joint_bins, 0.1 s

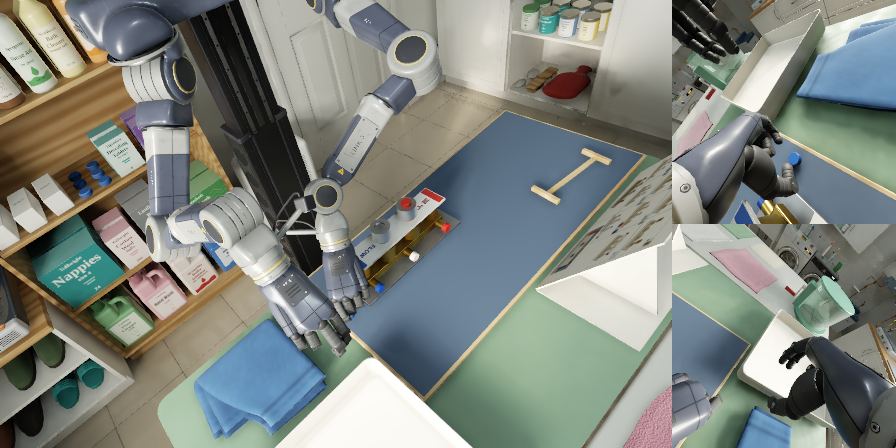R joints 53 40 -54 98 28 -82 12, 542 -282 189, 0 0 -100, 100 0 0, 52, tips 15 13 124, 24 81 126, 7 81 126, -10 40 66, -21 39 59. L joints -14 71 -110 66 39 -47 75, 450 -192 49, 0 0 -100, -83 56 0, 19, tips 17 -23 107, 17 -71 107, 6 -44 74, -10 -41 66, -21 -39 60. Torso joints 707. Base. Camera 894 -388 780, -62 33 -71, 64 74 -22

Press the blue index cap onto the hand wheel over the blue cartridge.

128 128 128 128 128 128 128 139 128 128 128 128 128 128 128 128 128 128 128 128 128 128 128 128 126 128 126 127 130 128 51 128 128 128 128 128 128 128 128 128 128 128 128 128 128 128 128 128 128 128
